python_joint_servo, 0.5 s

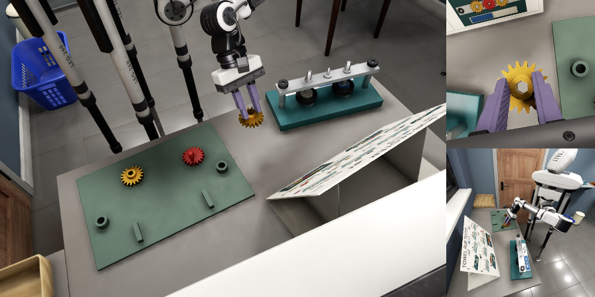R joints -36 102 76 141 100 81 -74, 562 -237 984, 40 -28 -87, -57 -82 0, 26. Torso joints 610. Camera 770 -746 1580, -31 51 -80, 91 39 -10
arm.servo_j([-0.634, 1.775, 1.324, 2.469, 1.738, 1.407, -1.293])
arm.gripper.move(0.026)
torso.move(0.610)

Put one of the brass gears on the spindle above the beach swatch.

arm.servo_j([-0.908, 1.808, 1.232, 2.369, 1.660, 1.516, -1.351])
arm.gripper.move(0.000)
